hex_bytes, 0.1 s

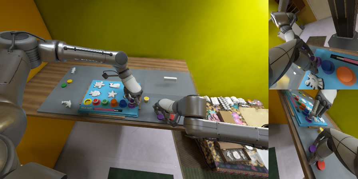R 137 560 352, -1 100 2, -56 -2 83, 16, tips 16 27 121, 18 71 122, 7 48 68, -11 46 61. L -9 518 415, 0 100 0, -70 0 71, 13, tips 16 -30 122, 18 -70 124, 7 -49 68, -11 -47 60. Base. Head 15 46. Camera 574, 0 71 70, 100 0 0

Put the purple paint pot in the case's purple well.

800800800800800800FDC800800800800800800800800800800800800800800800800800800FFF800800800800800800800800800800800800800800800800800
